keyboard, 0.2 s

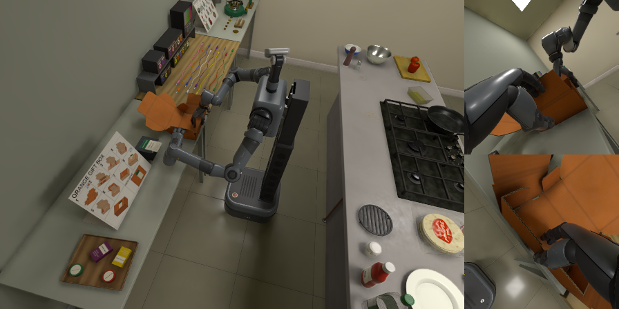R -115 1262 1273, 33 94 3, -94 33 -6, 41, tips 25 49 121, 29 105 124, 6 108 125, -18 107 121. L -225 1204 1075, 6 70 71, -7 71 -70, 55, tips 17 -11 123, 27 -83 125, 6 -83 125, -16 -83 121. Base. Camera 2161, 6 78 62, 100 -7 0

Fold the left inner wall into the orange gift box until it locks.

R> x15 L> d3 r9 w28 k2 e3
